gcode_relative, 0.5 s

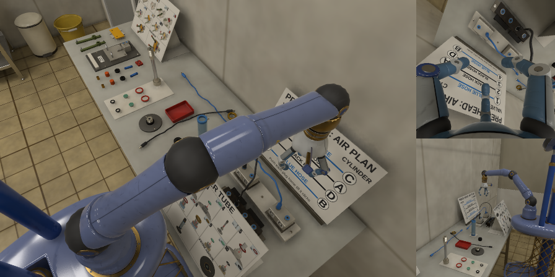R 603 -162 323, 0 -3 -100, -8 100 -3, 65, tips 0 -41 142, 35 20 142, -35 20 143. Base. Camera 160 -317 982, 35 47 -81, 80 -60 0

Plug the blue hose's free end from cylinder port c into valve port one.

G91 G1 X19.7 Y124.2 Z14.2 A-2.4 B-2.0 C-37.4 S42.8
M100 (thumb) 0.0 12.6 -9.3
M100 (index) -10.0 -5.3 -10.0
M100 (middle) 10.1 -6.2 -9.7
